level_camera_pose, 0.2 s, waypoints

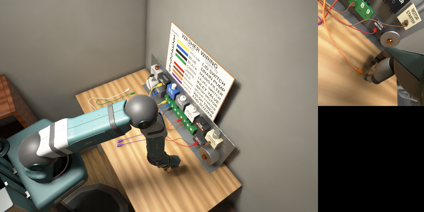R 130 1076 399, -7 99 -12, 93 11 36, 15, tips 15 26 124, 16 68 125, 6 43 74. Base. Camera 1134, 6 80 59, 100 -7 0
R533769350493599488593511536015t500500500i500500500m500500500 B500500500

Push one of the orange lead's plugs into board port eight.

R531759353493599490593510536015
